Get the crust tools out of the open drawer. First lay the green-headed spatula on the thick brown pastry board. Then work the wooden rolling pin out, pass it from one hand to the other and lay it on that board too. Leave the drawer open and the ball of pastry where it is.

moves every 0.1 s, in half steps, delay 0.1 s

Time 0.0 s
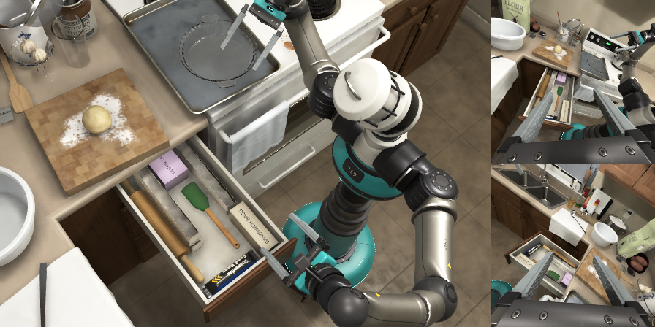C562 R503757457448552432414468541081e543786527 L526760349455549575562456566080e605771319

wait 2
R501500494498498500500
R505498487496492501500
R509496480494488501500
R513494472492484500500e498504500
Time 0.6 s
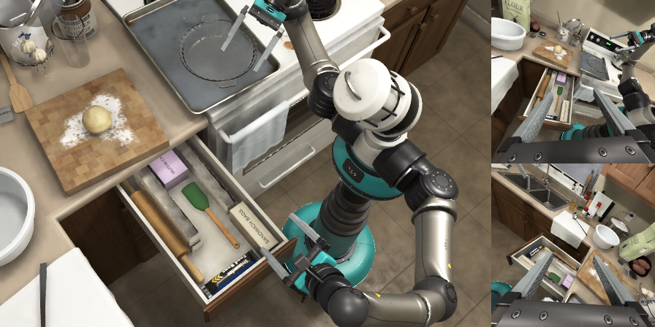C562 R504756455450550430413468539081e542786527 L526760349455549575562456566080e605771319

R517490463490480500500e498500500
R523486458485476501500e494506499
R528482453480472499500e492510498
R533476450476470498500e490512498
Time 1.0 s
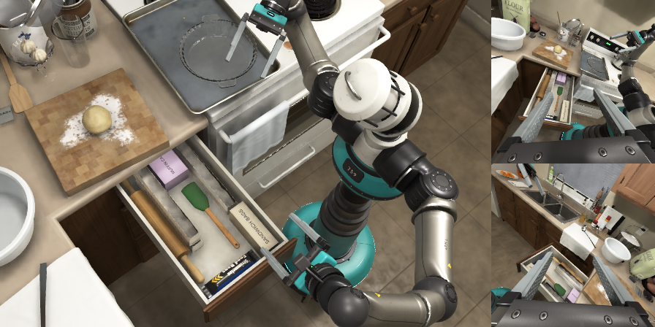C562 R509754446463543417408472526081e541787527 L526760349455549575562456566080e605771319

R539468450474468498500e488510497
R543462453470466497500e486508497
R544454455465466493500e487512495 Le498500500
R543444461459466490500e485512492
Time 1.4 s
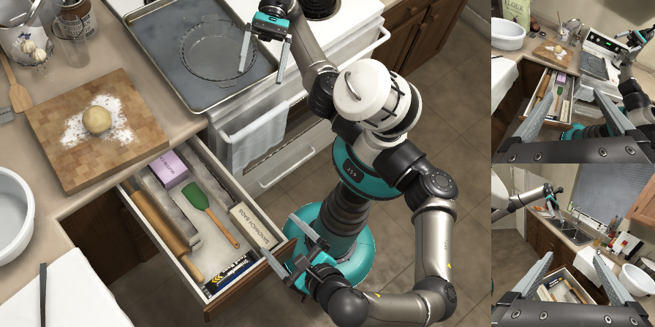C562 R516748437484527405403477510081e539790526 L526760349455549575562456566080e605771319

R539436468456468487500
R532428477454470485500
R522422485451474480500
R506420493449478473500
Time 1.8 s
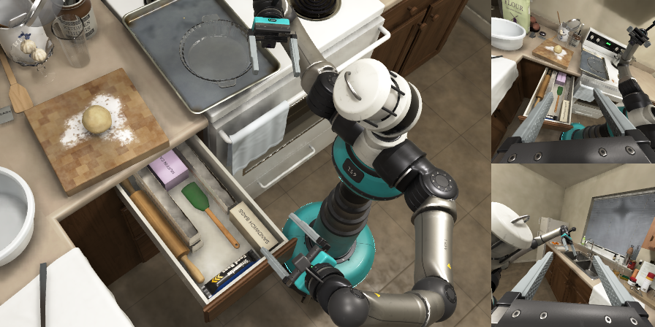C562 R525731429511491401401489490081e535792524 L526760349455549575562456566080e605771319

R487420501448482467500
R466426506452488461500
R441438506456494454500
R421454503462500447500
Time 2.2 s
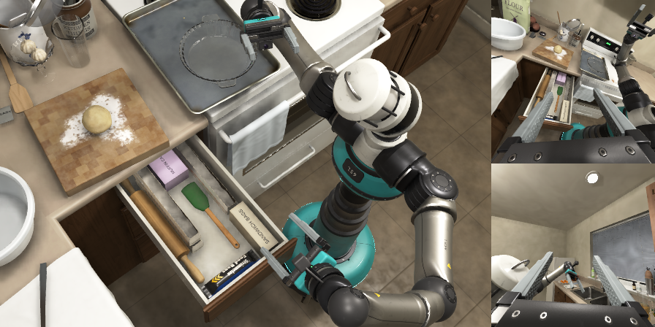C562 R521715430514452413403510479081e531795522 L526760349455549575562456566080e605771319

R400476498469506443500
R383502490477512437500
R376534478488516433500
R375568465499516430500e481506487
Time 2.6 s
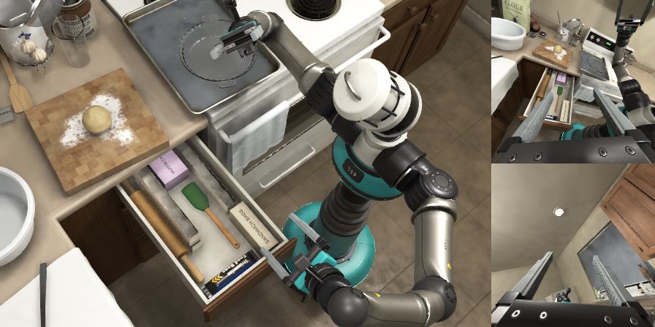C562 R498712428483435426415548478081e526796519 L526760349455549575562456566080e605771319

R382602454511516429500e477506484
R396636445526518430500e479500485
R418668439537514427500e479492485
R448696427546508421500e473476483
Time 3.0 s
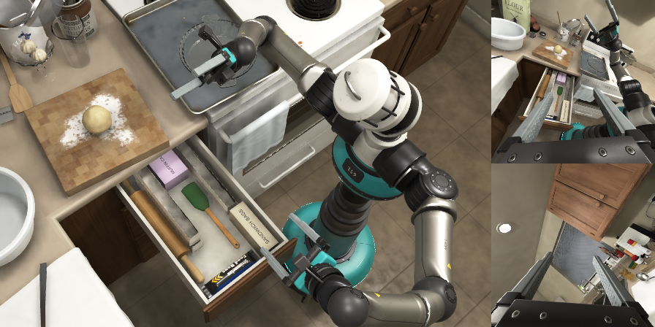C562 R473737417445465424450587496081e522797516 L526760349455549575562456566080e605771319

R473712417551504418500e462450472
R490694423547506427500
R498664440543512441500
R507648456542514448500
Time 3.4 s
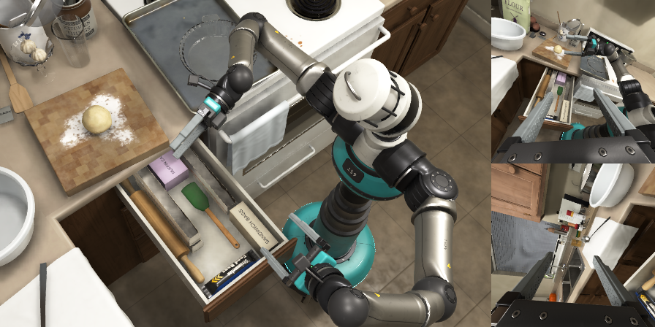C562 R468780401439527425504595531081e514788510 L526760349455549575562456566080e605771319

R514642468540518454500
R519636482539520460500
R524626494539520468500
R530616503540522473500e466464420
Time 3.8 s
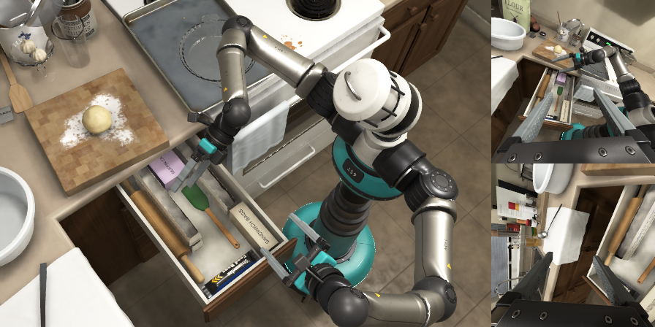C562 R471811395446566448539575554081e504776496 L526760349455549575562456566080e605771319

R533606510538522479500
R534594514537520482500
R534584519534518488500
R534574521533518492500
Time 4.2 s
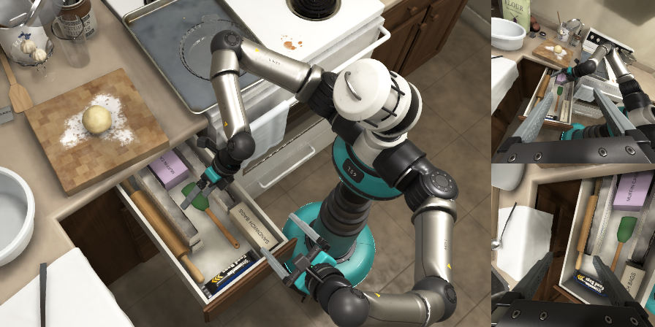C562 R478833397451585478558550564081e497770478 L526760349455549575562456566080e605771319

R534564523530516495500
R532552522527514498500
R528544521525512500500
R526538521524510502500
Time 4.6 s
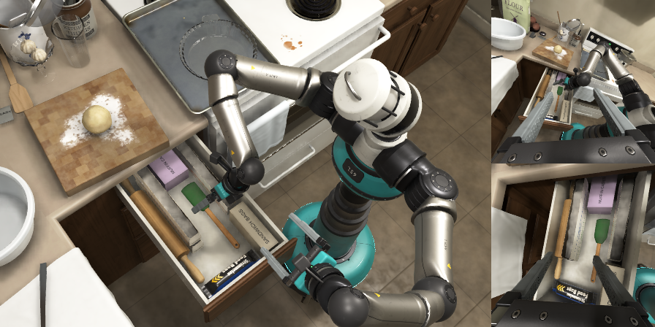C562 R486847402453588504567533566081e494771462 L526760350455549575562456566080e605771319

R524532518520508503500
R521524515516508502500
R517520513514506501500
R514516510512504503500
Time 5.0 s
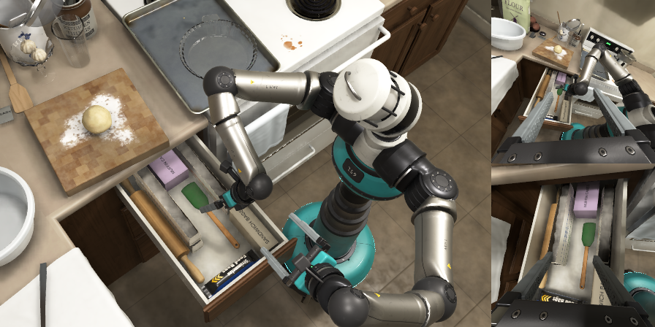C562 R490853406452585520571525566081e493773451 L526760350455549575562456566080e605771319

R510510509509502504500
R509508506508502502500
R505504503
R502502500
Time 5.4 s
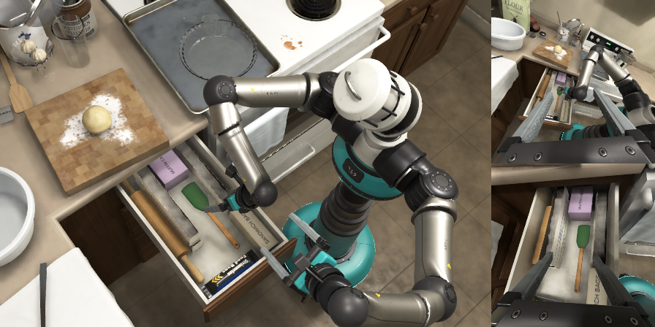C562 R493856408451583526572522566081e494775445 L526760349455549575562456566080e605771319

hold
hold
R498516501505502497460
R495532505508504492460
R492542506509504490460
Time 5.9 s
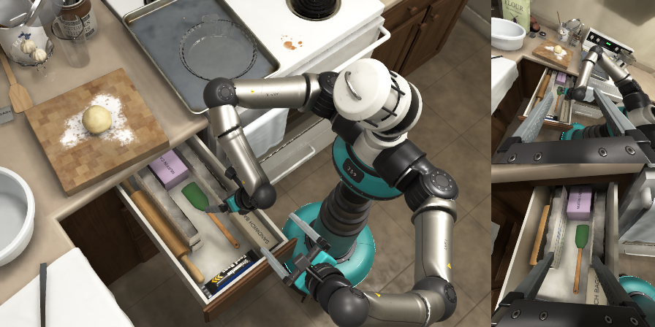C562 R493858408453583529573519566072e494776444 L526760350455549575562456566080e605771319

R490546508511504488500
R490548506511504488500
R492548506509504488500
R492550506509502490500
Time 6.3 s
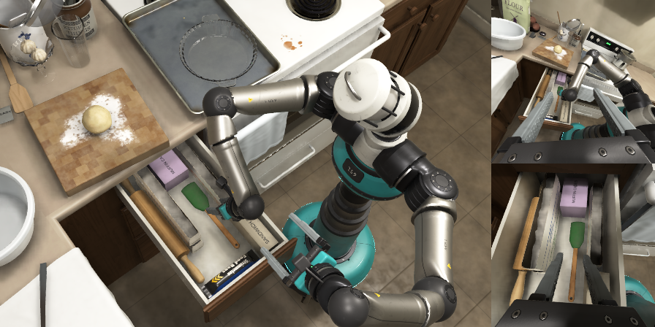C562 R490868410461584537576507564036e493782442 L526760349455549575562456566080e605771319

R492552506506502493500
R494556507503500497500
R495558505500500498500e500546500
R494558507e501550502 Le502498500
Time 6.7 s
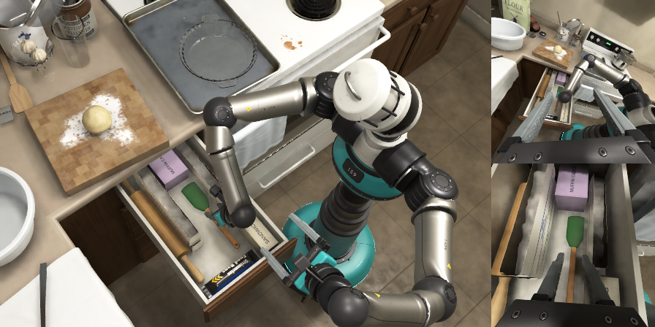C562 R489880411466584541577500564036e493790440 L526760349455549575562456566080e605771319

R494558507500500500500
R495548503
R499536504
R500518502
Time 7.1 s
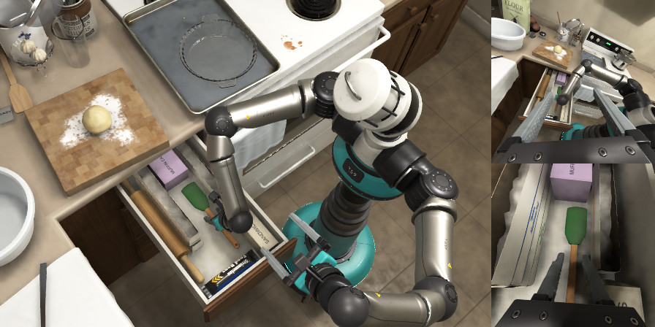C562 R488892412466584541577500563036e494799439 L526760349455549575562456566080e605771319

hold
hold
hold
R498502500
R500508500500498500500
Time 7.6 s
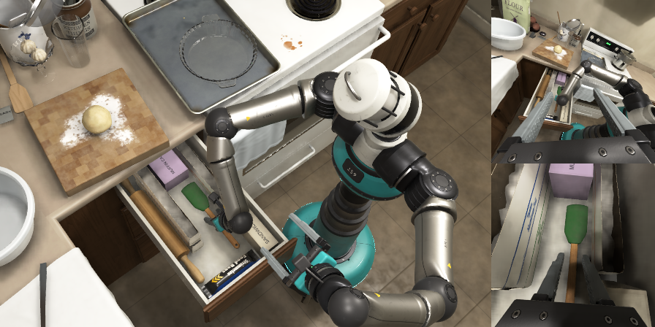C562 R488893412466585541577500563036e494801439 L526760349455549575562456566080e605771319

R500510498
R500510498
R500512500
R502512500
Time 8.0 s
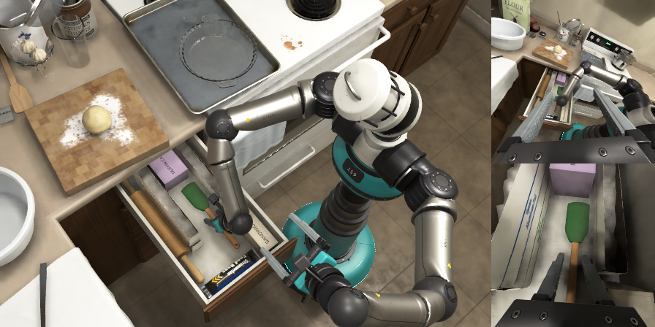C562 R488895412466585541577500564036e495802438 L526760349455549575562456566080e605771319

R500500500
hold
hold
hold
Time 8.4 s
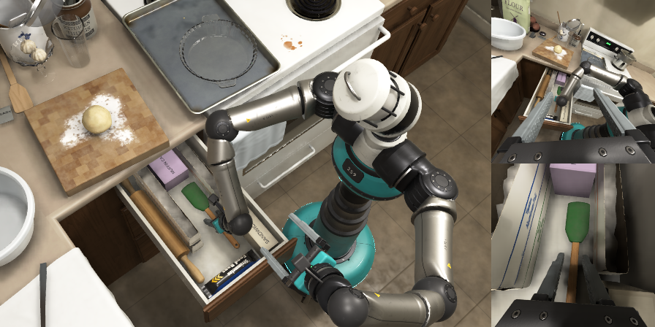C562 R488895412466585541577500564036e495802438 L526760349455549575562456566080e605771319

hold
hold
R502500500500500500464
hold
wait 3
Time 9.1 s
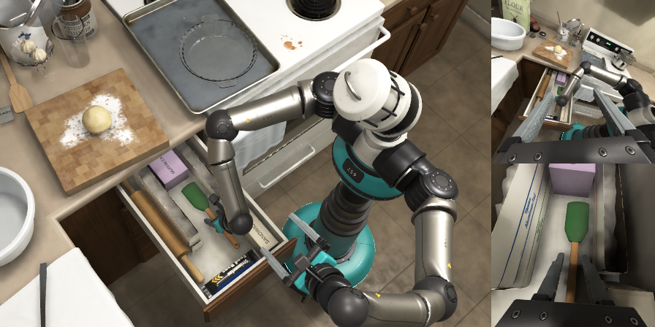C562 R488895412466585541577500564036e495802438 L526760349455549575562456566080e605771319

hold
hold
hold
hold
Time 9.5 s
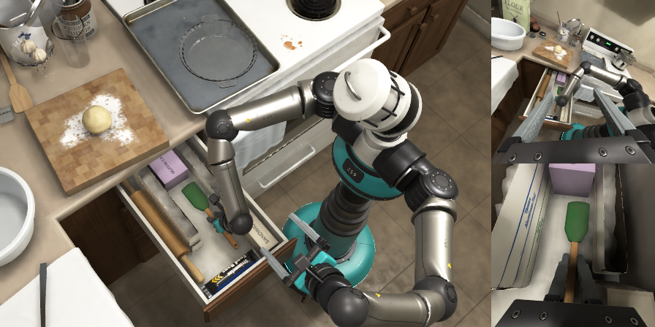C562 R488895412466585541577500564017e495802438 L526760349455549575562456566080e605771319

hold
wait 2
R498476500
R499448498
R499426498
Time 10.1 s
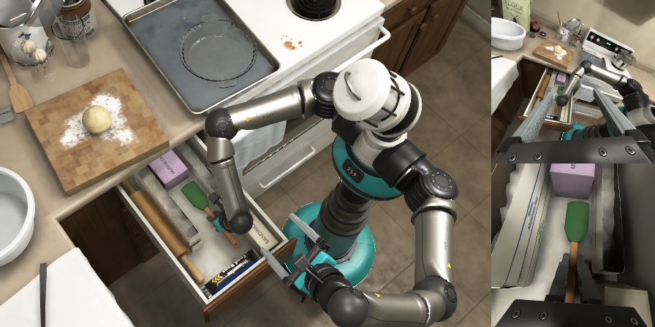C562 R488892412466585541577500564016e494801439 L526760349455549575562456566080e605771319

R501412496500500500500
R501402494498498501500
R501398494497494503500e497436520
R499396496499492504500
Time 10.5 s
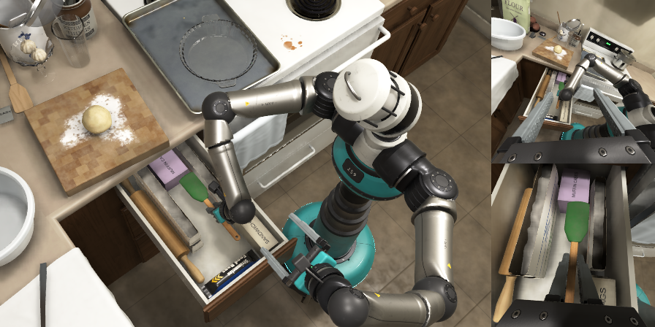C562 R488875411465585539576502565016e492790444 L526760349455549575562456566080e605771319

R499392496497492503500
R499392498497492505500
R498394500497490505500
R498394500497492503500e512442528
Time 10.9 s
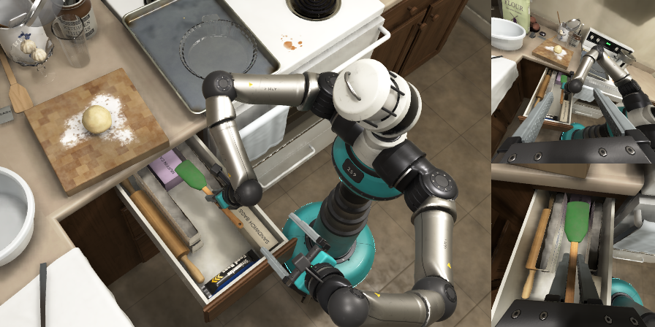C562 R488848410459585533570507571016e493776450 L526760350455549575562456566080e605771319

R495394503497492503500e515440531
R484400515497492503500e520438544
R472410528497492503500e521452559
R471436534497494503500e514476559
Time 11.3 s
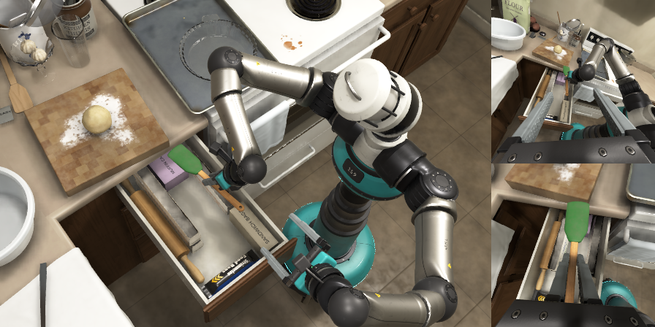C562 R485826413454585528565511575016e496763459 L526760349455549575562456566080e605771319

R474464531500496502500
R483484518
hold
R500500500500500502500
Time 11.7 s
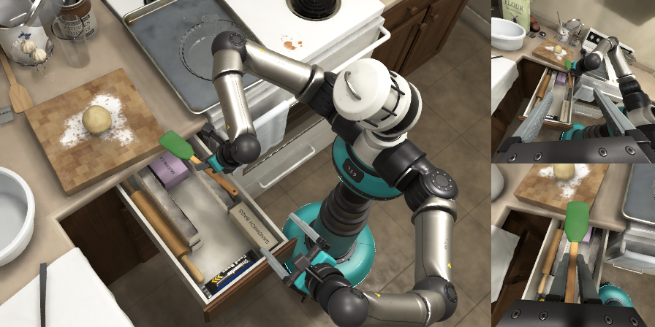C562 R481818418453584526563512577016e498761469 L526760350455549575562456566080e605771319

hold
hold
R484498515
R465496535502500499500
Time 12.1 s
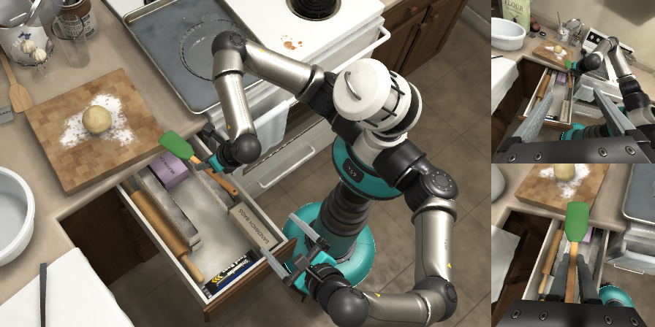C562 R481819418452584525563513577016e498761469 L526760349455549575562456566080e605771319

R445496554
R432496566502500499500
R429494571504500499500
R429494571504500499500
